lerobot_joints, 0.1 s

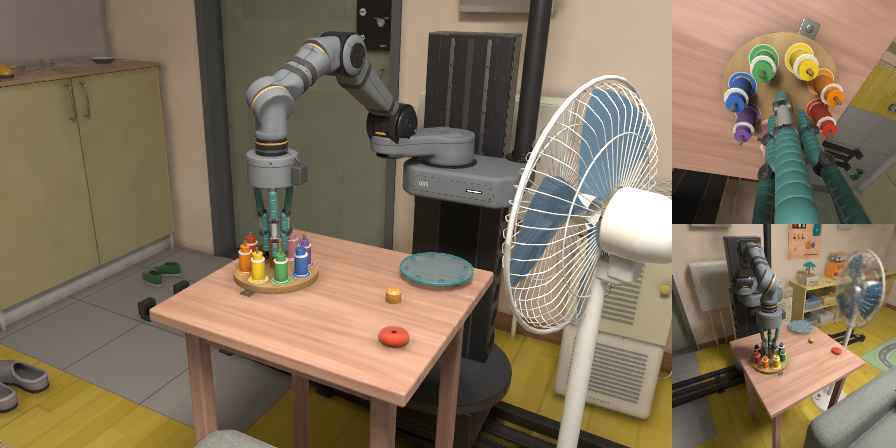R joints 48 -41 43 73 -21 76 -92, 610 -170 64, 0 0 -100, 90 -44 0, 25. Torso joints 626. Base. Camera 1534 492 550, -81 -46 -36, -49 87 0
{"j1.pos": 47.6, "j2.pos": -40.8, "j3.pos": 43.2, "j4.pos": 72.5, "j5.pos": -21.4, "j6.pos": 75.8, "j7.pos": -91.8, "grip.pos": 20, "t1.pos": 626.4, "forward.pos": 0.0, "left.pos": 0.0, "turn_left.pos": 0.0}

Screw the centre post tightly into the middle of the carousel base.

{"j1.pos": 47.4, "j2.pos": -40.4, "j3.pos": 43.1, "j4.pos": 72.7, "j5.pos": -21.3, "j6.pos": 75.7, "j7.pos": -65.4, "grip.pos": 15, "t1.pos": 626.7, "forward.pos": 0.0, "left.pos": 0.0, "turn_left.pos": 0.0}
